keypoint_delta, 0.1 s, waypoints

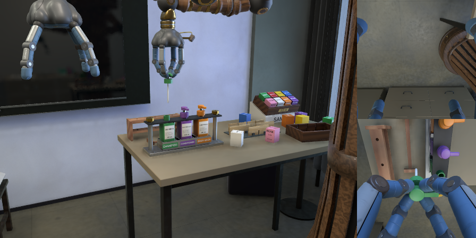R -43 111 1262, 0 100 1, -37 1 -93, 19, tips 0 -19 178, 20 0 179, 0 20 178, -20 0 178. L -317 58 807, 0 100 0, 34 0 94, 195, tips 0 110 179, 110 0 179, 0 -110 179, -110 0 179. Base. Camera 418, 0 24 97, 100 0 0

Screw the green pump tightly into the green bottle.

R491510424496500484507499511t500514492i478500487m500479488r521500488 L500500500503499500498501502 B500500500
